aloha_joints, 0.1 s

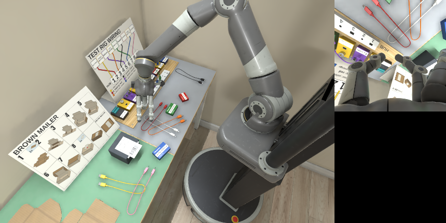R joints 18 43 44 107 -50 46 -105, 586 177 937, 6 11 -99, -74 67 3, 25, tips 0 -25 176, 30 125 157, 0 23 178, -30 125 157. Torso joints 813. Base. Camera 64 595 1777, 37 -44 -82, -76 -65 0
[0.313, 0.759, 0.760, 1.864, -0.872, 0.797, -1.825, 0.16, 0.000, -0.025, 0.176, 0.030, 0.125, 0.157, 0.000, 0.023, 0.178, -0.030, 0.125, 0.157, 0.813, 0.000, 0.000, 0.000]

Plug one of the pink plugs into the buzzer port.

[0.241, 0.747, 0.788, 1.914, -0.903, 0.813, -1.869, 0.16, 0.000, -0.025, 0.176, 0.030, 0.124, 0.157, 0.000, 0.023, 0.178, -0.030, 0.125, 0.157, 0.813, 0.000, 0.000, 0.000]
